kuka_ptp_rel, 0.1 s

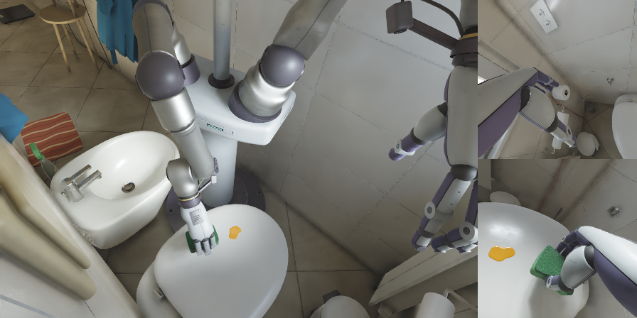R joints -44 91 101 12 -35 -26, 366 181 526, 1 0 -100, 59 81 1, 48, tips 17 18 137, 25 82 139, 5 82 138, -14 78 134. L joints 18 -7 103 -29 42 16, 380 518 1103, 0 0 -100, -90 -44 0, 106, tips 17 12 136, 28 -115 137, 6 -116 138, -18 -116 134. Camera 652 402 1380, -57 -26 -78, -48 87 6

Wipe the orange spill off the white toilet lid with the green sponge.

R: PTP_REL {A1 0.15, A2 0.00, A3 1.58, A4 -3.70, A5 -0.61, A6 -0.36}
R: GRIP(32.7)
